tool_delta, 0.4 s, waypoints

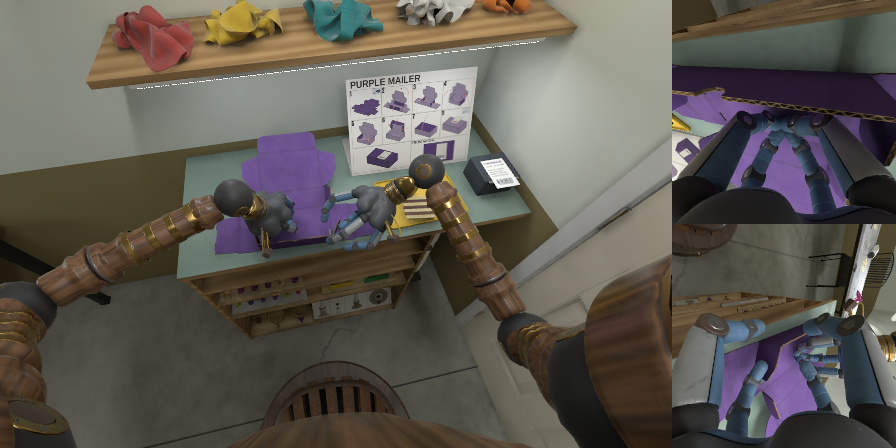R 5 706 427, -73 65 -19, -62 -52 59, 80, tips 0 -50 179, 50 0 179, 0 50 179, -50 -2 178. L -154 766 499, 23 90 37, -59 43 -69, 0, tips 0 7 174, 11 -4 176, -2 -12 177, -15 -1 176. Base. Head -7 57. Camera 1643, 0 84 54, 100 0 0

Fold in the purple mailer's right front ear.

R522527542492500493499t500500500i499500500r500502500 L499503506499500500500t500502502i495504498m502506497r503500499 B500500500
